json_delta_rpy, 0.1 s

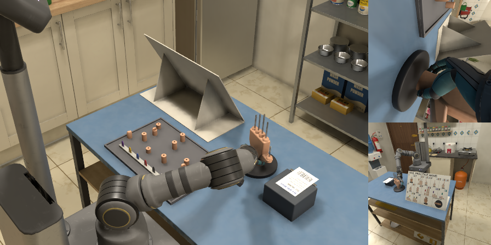R 641 59 32, 75 -15 -64, 21 98 1, 49, tips 12 9 104, 18 71 105, 4 70 106. Base. Camera -356 -737 1111, 52 61 -59, 76 -65 0

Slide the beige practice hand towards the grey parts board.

{"arm": {"position": {"x": -1.2, "y": -0.1, "z": 0.0}, "grip": 0.42}}
